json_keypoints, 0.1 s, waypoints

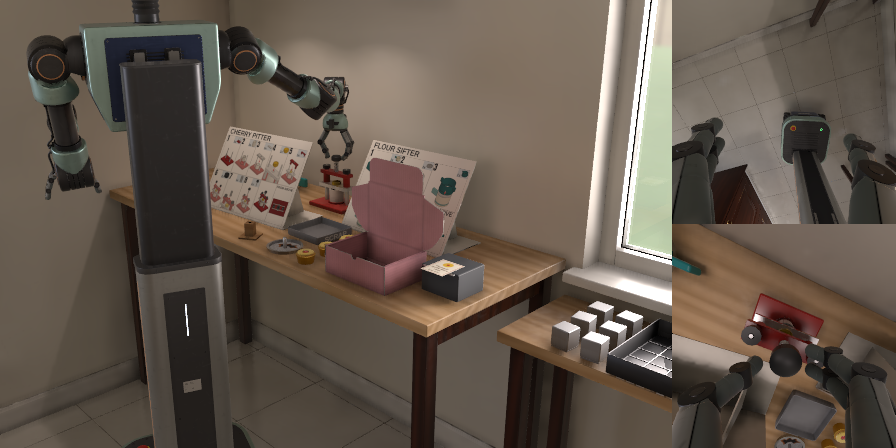R 456 -661 190, 0 -1 -100, -68 -74 1, 46, tips 0 -32 145, 12 31 146, -12 31 146. L 472 211 159, 0 0 -100, 0 -100 0, 126, tips 0 75 145, 12 -74 147, -12 -74 147. Base. Camera -1878 270 796, 88 -35 -32, -37 -93 -1
{"right": {"points": [455.6, -660.3, 309.9, 477.8, -637.2, 189.7, 433.4, -685.5, 190.1], "thumb": [0.0, -31.8, 145.1], "index": [11.5, 30.9, 146.4], "middle": [-11.5, 30.8, 146.5]}, "left": {"points": [472.7, 211.0, 278.6, 472.4, 138.1, 158.5, 472.4, 284.2, 158.7], "thumb": [0.0, 75.1, 145.4], "index": [11.5, -74.1, 146.5], "middle": [-11.5, -74.1, 146.5]}, "base": [0.0, 0.0, 0.000]}

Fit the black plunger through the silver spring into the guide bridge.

{"right": {"points": [455.0, -659.9, 321.6, 476.7, -636.9, 201.4, 433.0, -684.5, 201.8], "thumb": [0.0, -31.9, 145.1], "index": [11.5, 30.3, 146.3], "middle": [-11.5, 30.6, 146.4]}, "left": {"points": [472.4, 212.1, 278.5, 472.3, 139.0, 158.5, 472.3, 285.1, 158.5]}, "base": [0.5, 0.4, -0.001]}
